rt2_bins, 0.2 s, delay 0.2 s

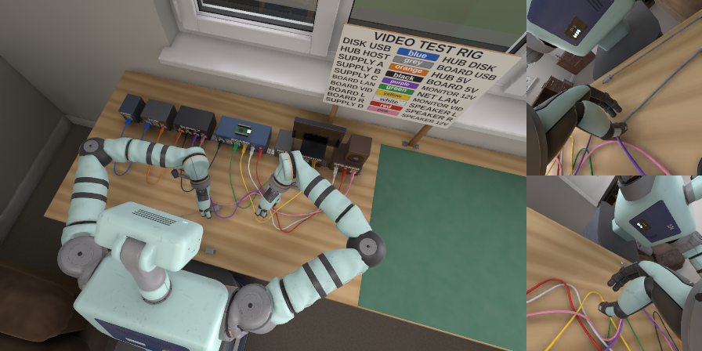R 435 -187 852, 0 0 -100, -84 54 0, 30, tips 13 18 104, 20 60 105, 6 61 105. L 399 28 784, 0 0 -100, 88 48 0, 19, tips 13 -25 104, 20 -56 105, 5 -57 105. Base. Camera 174 -251 1792, 36 11 -93, 26 -96 -1

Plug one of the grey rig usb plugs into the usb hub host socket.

0 128 128 128 128 128 128 160 128 128 128 128 128 128 128 128 128 131 123 126 128 128 128 183 128 128 128 128 128 128 128 128 128 128 128 128
